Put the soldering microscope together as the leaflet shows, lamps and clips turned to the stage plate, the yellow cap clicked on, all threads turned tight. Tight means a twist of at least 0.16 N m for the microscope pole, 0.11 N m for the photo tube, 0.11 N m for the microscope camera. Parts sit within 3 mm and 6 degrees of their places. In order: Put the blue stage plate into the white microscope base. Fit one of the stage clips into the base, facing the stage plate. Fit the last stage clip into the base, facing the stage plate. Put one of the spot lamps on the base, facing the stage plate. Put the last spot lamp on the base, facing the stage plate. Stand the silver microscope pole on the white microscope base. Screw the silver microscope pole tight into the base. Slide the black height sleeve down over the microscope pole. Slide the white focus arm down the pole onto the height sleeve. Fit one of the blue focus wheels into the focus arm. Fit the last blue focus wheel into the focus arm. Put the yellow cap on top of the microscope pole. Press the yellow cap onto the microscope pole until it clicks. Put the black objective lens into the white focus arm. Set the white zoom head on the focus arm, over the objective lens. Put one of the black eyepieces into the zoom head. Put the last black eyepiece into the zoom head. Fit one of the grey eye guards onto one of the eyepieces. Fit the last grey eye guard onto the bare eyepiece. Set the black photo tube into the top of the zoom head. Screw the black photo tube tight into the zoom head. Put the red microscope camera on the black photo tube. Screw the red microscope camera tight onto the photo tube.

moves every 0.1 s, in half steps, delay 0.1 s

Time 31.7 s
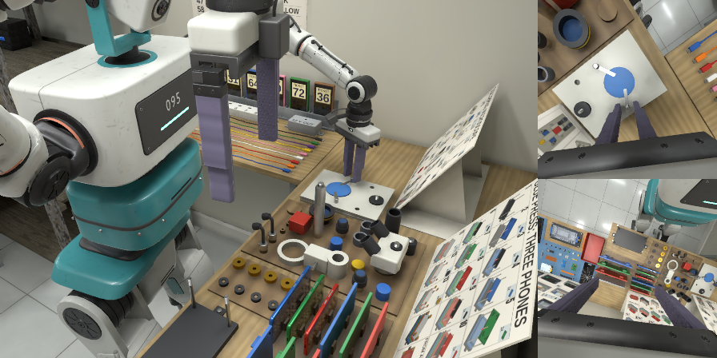C534 R491564355500600500534500594128e424518329 L556665501499600500450500587029e503573549

L441444441502532504500
L429448425502538506500
L421454421502542506500
L419460419502544508500
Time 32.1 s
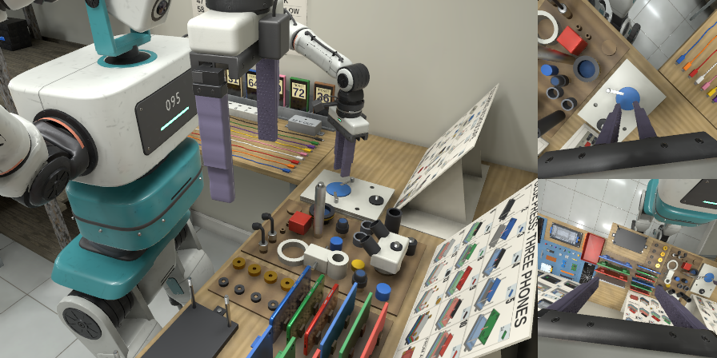C534 R491564355500600500534500594128e424518329 L542653488497600502473497596029e504570547

L417464417500546508500e536474458
L417468415500548510500e541468448
L415472415500548510500e543468441
L415474413498546510500
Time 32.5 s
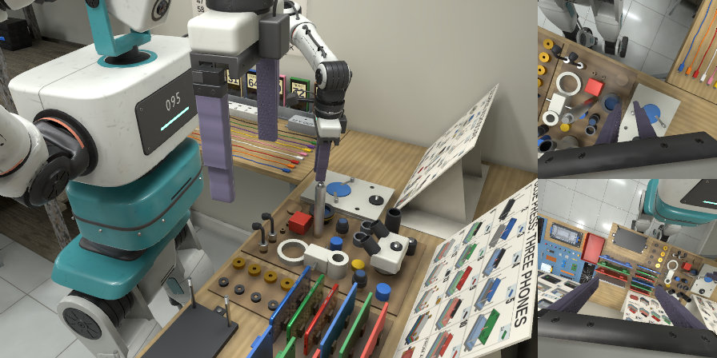C534 R491564355500600500534500594128e424518329 L524645470493600505509495600029e513563536

L415478413498544510500
L417486417498540508500
L425496423496534508500e535484414
L439508437496526508500
